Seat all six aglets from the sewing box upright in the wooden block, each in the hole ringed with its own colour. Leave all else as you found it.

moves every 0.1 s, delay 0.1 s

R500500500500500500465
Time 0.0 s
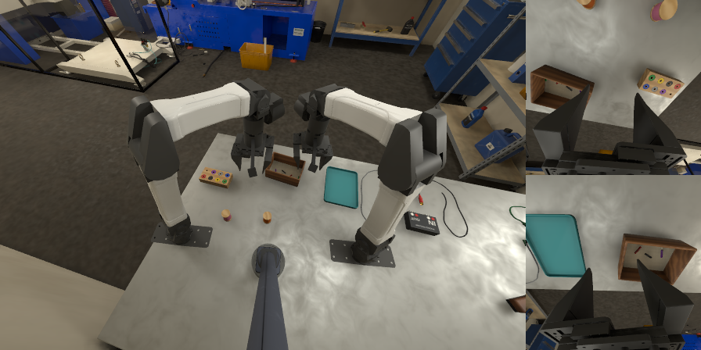C556 R542634347500600498401500510075 L490627339500600499401500511075

R496501507499504501500
R489503517497510501500
R482506529496516502500
R479509538495520503500
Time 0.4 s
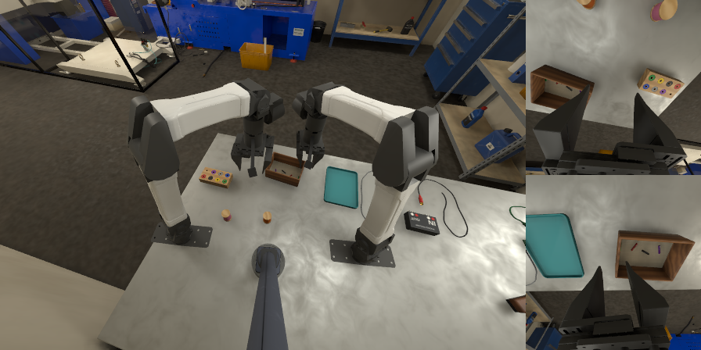C556 R538635353498600496402499521040 L491627339500600499401500511075

R481511536495519502500
R484512530495516502500
R489510518495511501500
hold
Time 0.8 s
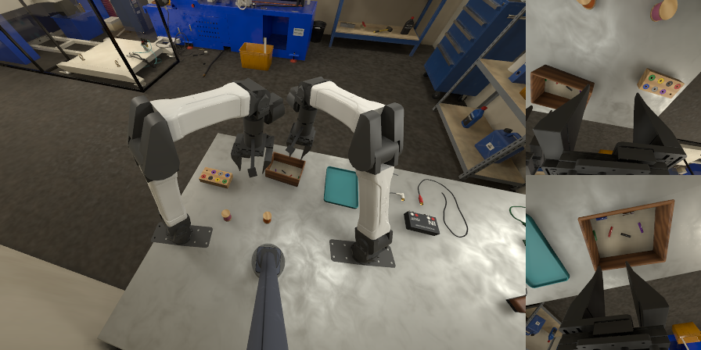C556 R531638365494600493409498540040 L490627340500600499401500511075

R499503502498503500500
hold
R500502499498501500474 L500500500500500500460
R497502497500494501500 L500500503502496497460
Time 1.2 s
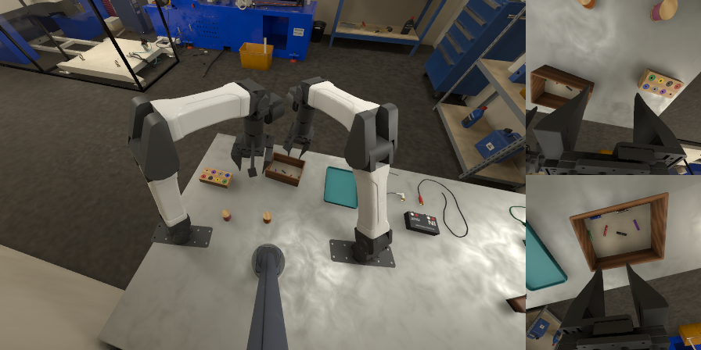C556 R531639365494600493409498542040 L490627340500600499401500511074

R492503496505484504500 L501499506506490491460
R489507494509472505500 L501499511510482485477
R486510490512463506500 L501497515513477479500
R484510492514457506500 L501495519515474475500
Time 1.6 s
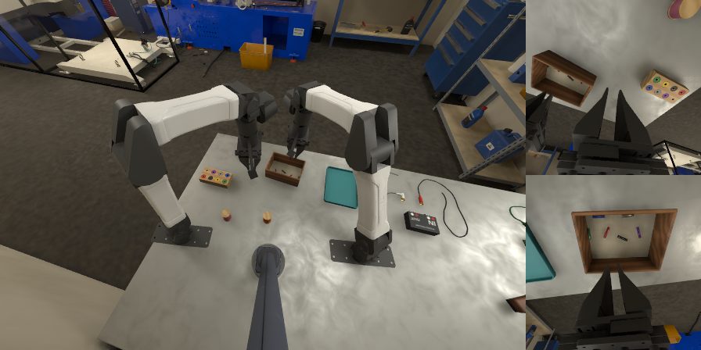C556 R528643363491600499401491510014 L491627344515598512402516492018

R484510494516455506500 L500494520516472473500
R485509496516457505500 L498493519514474473500
R487509496515461504500 L496492517512477474500
R489507497513467503500 L494492514511481477500
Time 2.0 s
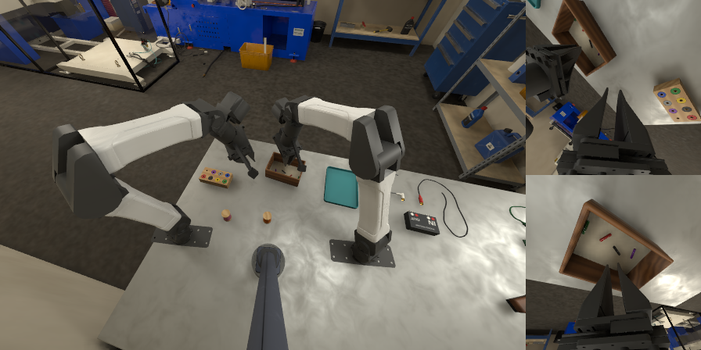C556 R523648361483598510412490453014 L490625352539583540421552467018

R491505497511475503500 L495492509508486482500
R494501498508484502500 L497494505505491488500
R496498499504492502500 L499497502503496493500
hold
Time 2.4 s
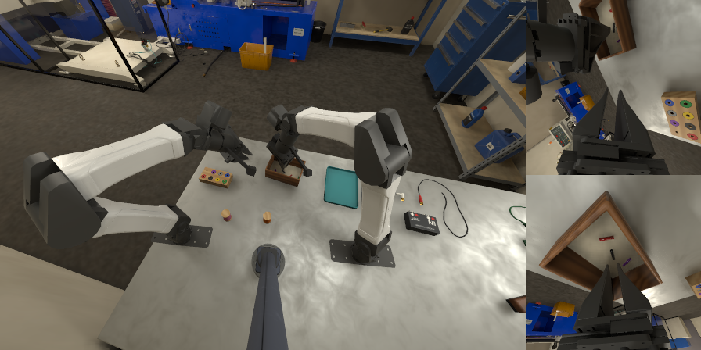C556 R521651360479597514426494433014 L489623354545573552436567462018

L499499500500499498500
hold
hold
R497504501502500501500
R498516501501501499500
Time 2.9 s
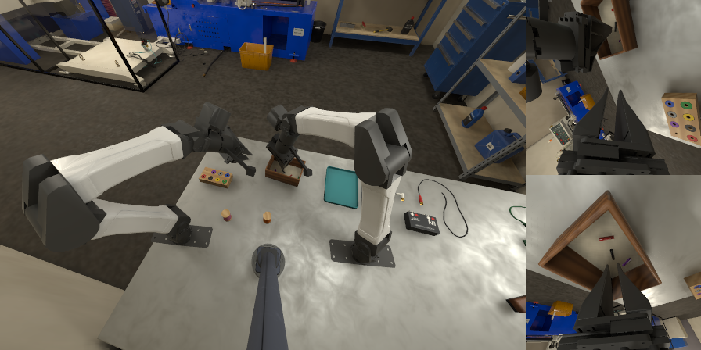C556 R521651360479597514426494433014 L489623354545572552436567462018

R499522500500502499500
R499521500
R500518498
hold
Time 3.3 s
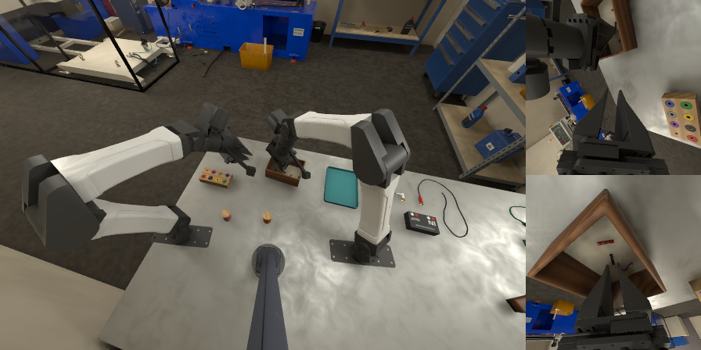C556 R521656361479597516425495434014 L489623354545572552436567462018

hold
R500508499499501498486
hold
hold
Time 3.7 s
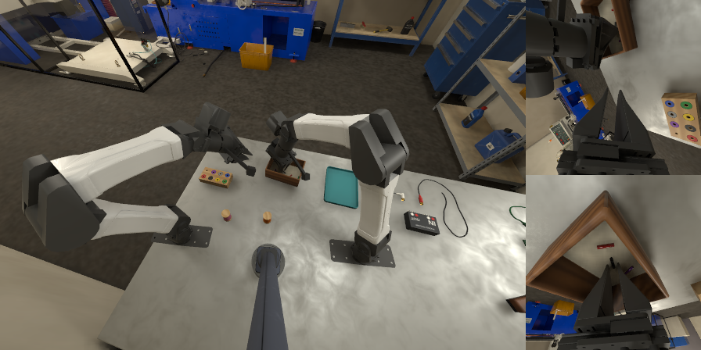C556 R521656361480597516425495434003 L489623354545572552436567462018

hold
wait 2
R497487499498502501500
R493468499496506504500
R487458496490516507500
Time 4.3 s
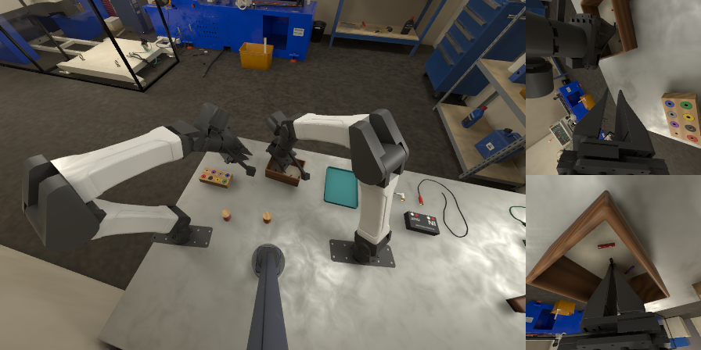C556 R521654361480597515424494436004 L489623354545572552436567462018

R483458491483527509500
R480464489478535509500
R479475488475538509500
R478484489473538507500
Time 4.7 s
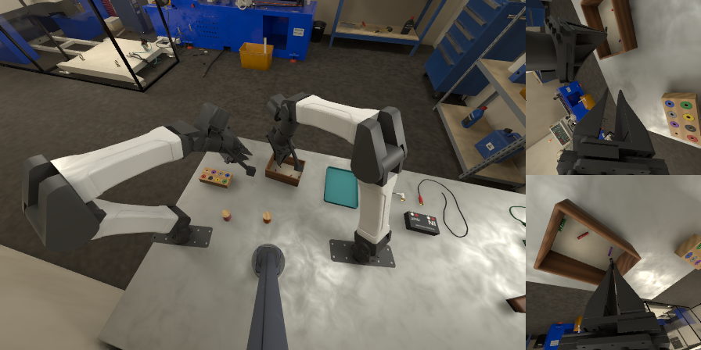C556 R514639357471596503408473470004 L489623354545572552436567462018

R478488491471539506500
R477489496471538505500
R478489500470538504500
R478489505469537502500
